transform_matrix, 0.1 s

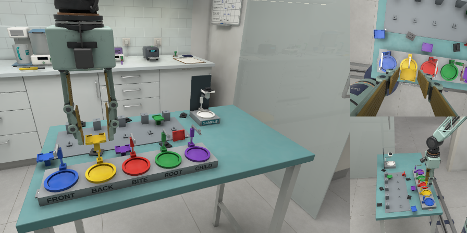R 361 -340 152, 2 0 -100, -1 -100 0, 58. Base. Camera -153 -353 411, 85 -33 -41, -35 -94 2
matrix: 1.000 -0.009 0.025 0.361 -0.009 -1.000 0.003 -0.340 0.025 -0.003 -1.000 0.152; gripper: 0.058
base: 0.000 0.000 0.000

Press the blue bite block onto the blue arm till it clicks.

matrix: 1.000 -0.009 0.024 0.368 -0.009 -1.000 0.003 -0.330 0.024 -0.003 -1.000 0.170; gripper: 0.065
